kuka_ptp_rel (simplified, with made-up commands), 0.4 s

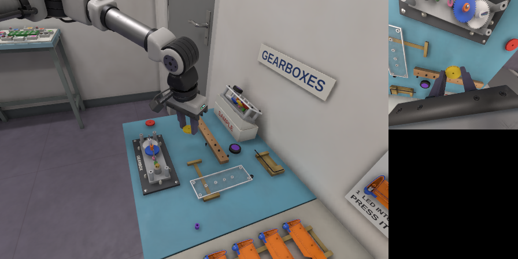R joints -15 96 103 109 99 75 95, 655 -296 75, 18 -4 -98, 17 99 -1, 34. Torso joints 651. Base. Camera 241 -512 444, 70 33 -63, 47 -88 5

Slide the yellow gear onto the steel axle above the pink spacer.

PTP_REL {A1 -1.80, A2 1.77, A3 -0.75, A4 11.79, A5 0.38, A6 3.90, A7 -24.64}
GRIP(29.5)
